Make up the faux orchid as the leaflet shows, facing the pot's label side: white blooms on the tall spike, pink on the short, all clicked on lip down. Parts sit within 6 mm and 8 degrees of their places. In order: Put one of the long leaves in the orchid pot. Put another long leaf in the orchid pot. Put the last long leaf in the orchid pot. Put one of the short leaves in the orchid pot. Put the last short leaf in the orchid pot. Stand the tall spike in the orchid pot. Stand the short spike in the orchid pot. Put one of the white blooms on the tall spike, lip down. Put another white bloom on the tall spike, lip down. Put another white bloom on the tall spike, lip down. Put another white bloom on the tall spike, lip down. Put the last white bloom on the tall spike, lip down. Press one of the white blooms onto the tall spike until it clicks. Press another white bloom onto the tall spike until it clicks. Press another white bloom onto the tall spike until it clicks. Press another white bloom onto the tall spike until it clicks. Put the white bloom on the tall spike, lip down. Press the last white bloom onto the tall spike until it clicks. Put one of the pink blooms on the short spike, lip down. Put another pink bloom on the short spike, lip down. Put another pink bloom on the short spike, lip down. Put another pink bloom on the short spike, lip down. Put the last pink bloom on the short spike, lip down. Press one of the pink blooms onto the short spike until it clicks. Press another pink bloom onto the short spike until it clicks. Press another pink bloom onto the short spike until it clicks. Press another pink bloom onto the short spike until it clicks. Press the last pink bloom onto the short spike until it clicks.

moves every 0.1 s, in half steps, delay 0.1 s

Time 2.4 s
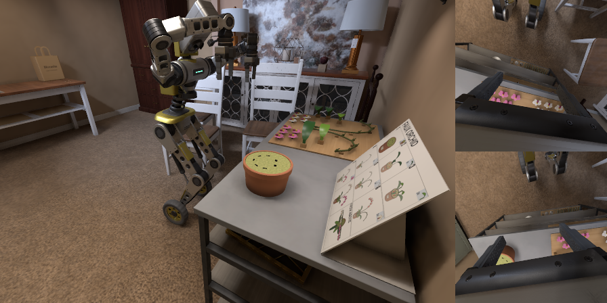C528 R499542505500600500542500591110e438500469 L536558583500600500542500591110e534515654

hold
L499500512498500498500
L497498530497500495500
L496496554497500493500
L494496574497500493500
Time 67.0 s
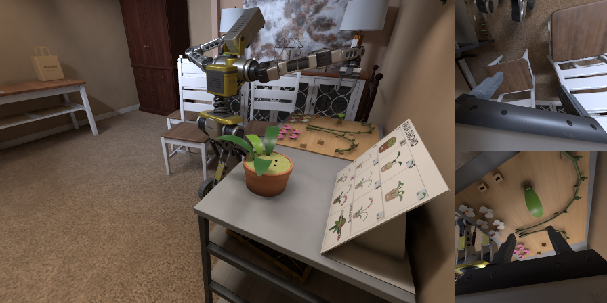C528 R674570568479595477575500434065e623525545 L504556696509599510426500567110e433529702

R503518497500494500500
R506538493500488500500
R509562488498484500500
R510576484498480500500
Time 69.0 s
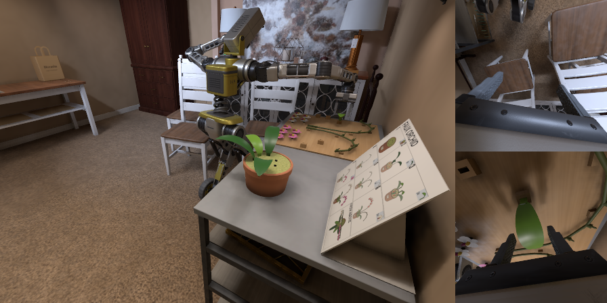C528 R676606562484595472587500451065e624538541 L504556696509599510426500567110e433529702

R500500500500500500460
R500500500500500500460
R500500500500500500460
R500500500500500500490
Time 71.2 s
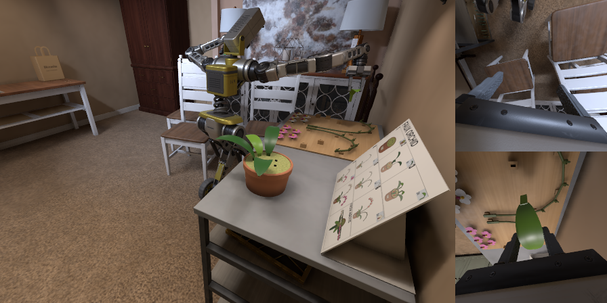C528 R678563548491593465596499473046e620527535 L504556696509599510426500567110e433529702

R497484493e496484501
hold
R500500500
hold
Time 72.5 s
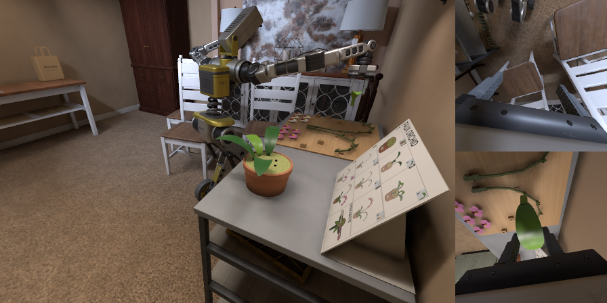C528 R653562502484593467589500455046e593525502 L512556683511599508441500581110e443529703

B456503425
L500500500 B454503422
R498498500 B453503420
R500498500500502500500 B453504420
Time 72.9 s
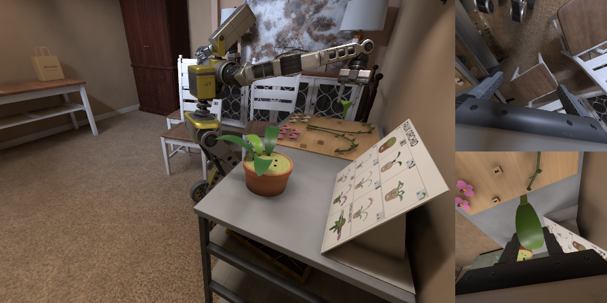C528 R607562452476593473575500434046e555525471 L518556664513599505464500593110e455529701

B453504421
R500500502 B455503423
B457503427
B460503432
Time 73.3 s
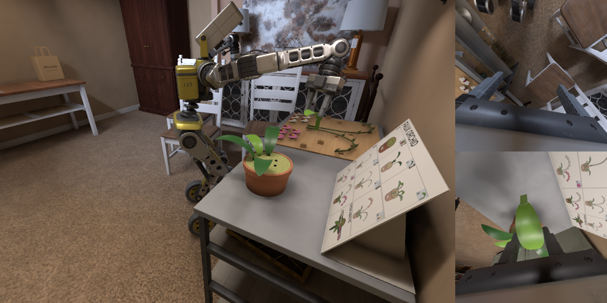C528 R565562423471593479559500420046e511525450 L519556648513599502483500599110e467529696

B464502439
R502498502 B469501447
B474501456
B480501466
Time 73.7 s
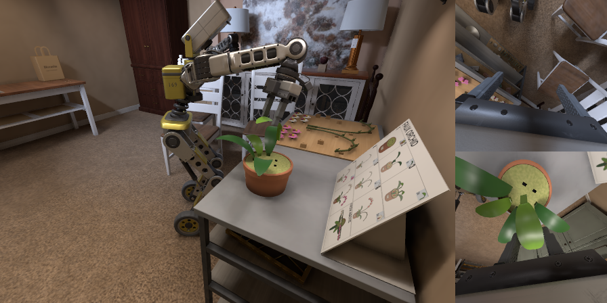C528 R526562406468593483546500411046e478525441 L518556636514599500499500600110e474529692

R502500502 L500500502 B487500476
R504500501500498500500 B493500487
R506502501 L500502502
L500502502
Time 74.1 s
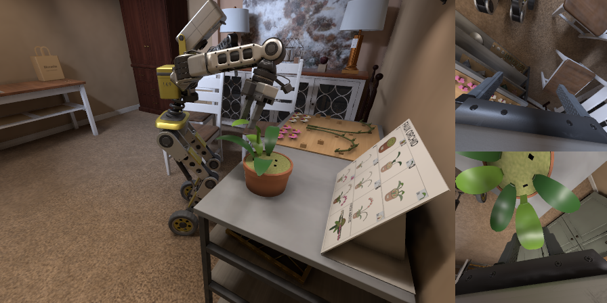C528 R515562403468593485542500409046e468525440 L517556633514599499504500600110e475529690

hold
hold
hold
hold
hold
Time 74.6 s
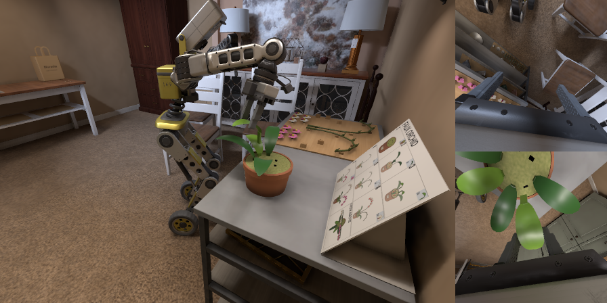C528 R516562403468593485542500409046e469525440 L517556633514599499504500600110e475529690

R503520495500496500500
R508542490500492500500
R505556489500488502500
R498558491500488502500
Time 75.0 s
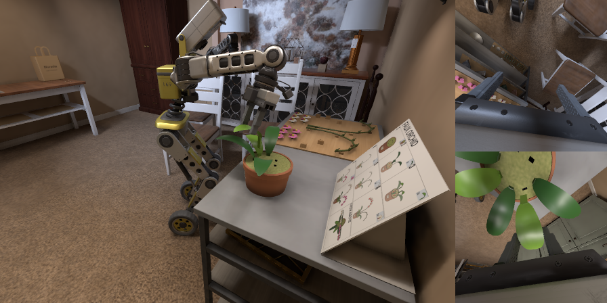C528 R517570402468593483547500412046e469528439 L517556633514599499504500600110e475529690

R495548495
R497532497500496500500
R498516500
hold
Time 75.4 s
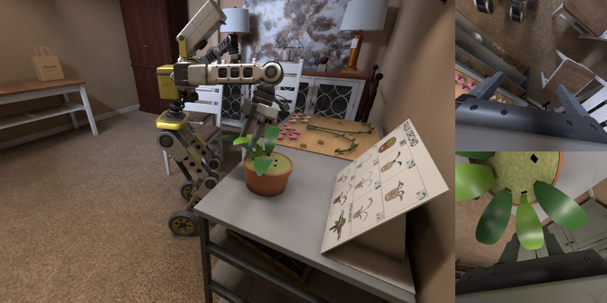C528 R516577401468593481550500414046e467531438 L517556633514599499504500600110e475529690

hold
hold
R500512498498498500500
R501524496
R501528496
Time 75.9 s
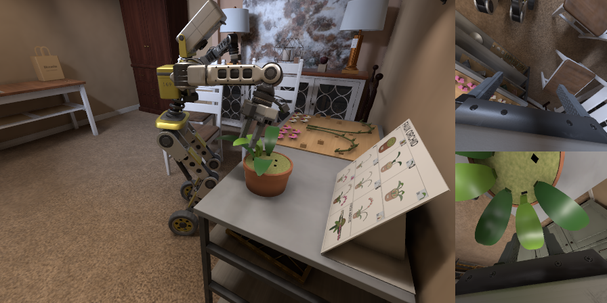C528 R516580401468593480551499414046e466532438 L517556633514599499504500600110e475529690

R500522498500498500500
R500516500
R498512500
hold
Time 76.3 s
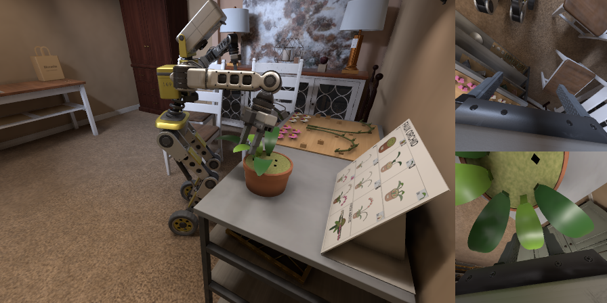C528 R516583400468593480552499415046e466533438 L517556633514599499504500600110e475529690

hold
hold
R502516500e502510498
R502530500e500518498
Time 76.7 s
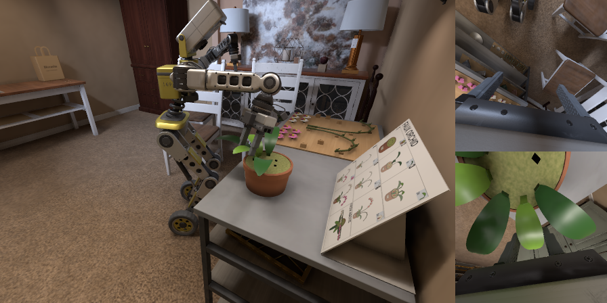C528 R516584400469593480552499415046e466534438 L517556633514599499504500600110e475529690

R500532500
R500520500
R500510500
hold
